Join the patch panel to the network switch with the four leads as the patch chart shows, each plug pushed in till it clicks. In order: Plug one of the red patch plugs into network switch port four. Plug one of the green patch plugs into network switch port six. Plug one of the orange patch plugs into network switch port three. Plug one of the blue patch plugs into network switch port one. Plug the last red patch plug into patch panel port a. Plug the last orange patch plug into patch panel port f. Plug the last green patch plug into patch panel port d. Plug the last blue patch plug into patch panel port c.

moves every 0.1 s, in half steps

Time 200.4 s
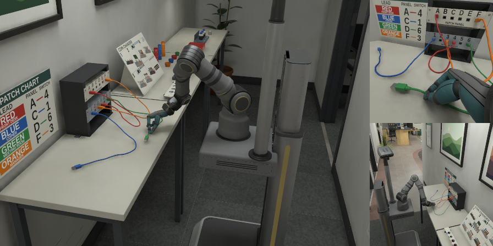C527 R463701624478580444407500536000t513535605i514542605m506538553e506607593

Rt501511496i502489496m500500501
Rt500501498i500500499m500499504
Rt500490499i499512500m500498507
Rt499486500i498517500m500499506
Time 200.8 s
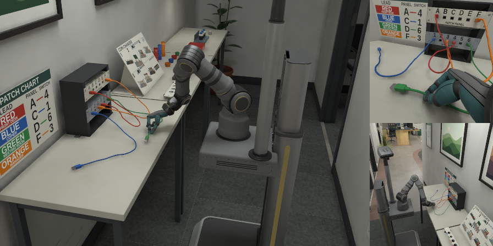C527 R463701624478580444407500536000t513531604i514544606m506537556e506607593

Rt500487500i498518499m500500505
Rt500492500i499510499m500500504
Rt500498500i499503500m500500502
hold
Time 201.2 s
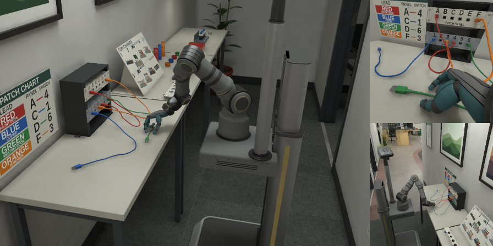C527 R463701624478580444407500536015t513520604i512560605m506536562e506607593

hold
Ri500499500
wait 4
R496478499496488502500e498502496
R494456495493474502500e498502493
R488444483490466503500e502500491
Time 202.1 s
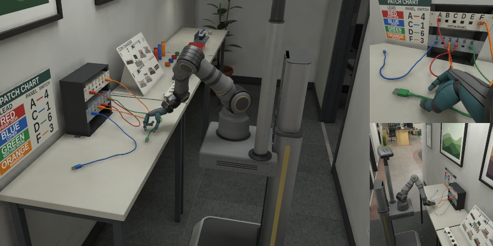C527 R462697624482578440404499528015t512520604i512559605m506536562e506607592

R485448473490466500500
R487466474492476501500
R491482485
hold
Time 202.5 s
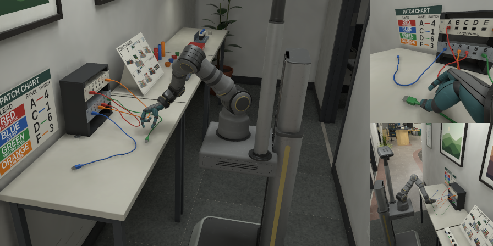C527 R461692620490576435401500515015t512520604i512559605m506536562e506606592

hold
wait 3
R499514482500494500500
R497528462500490500500
R497540449500488500500e484524475
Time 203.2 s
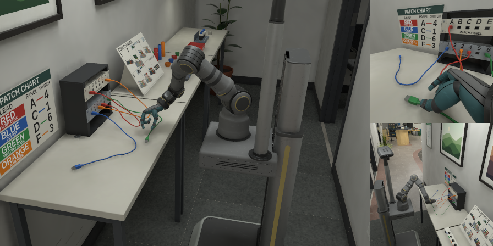C527 R460693617492576435401500513015t512520604i512559605m506536562e506607591

R499542453500492500500e479534468
R500540464500494500500e480536471
R499536476
R498524486
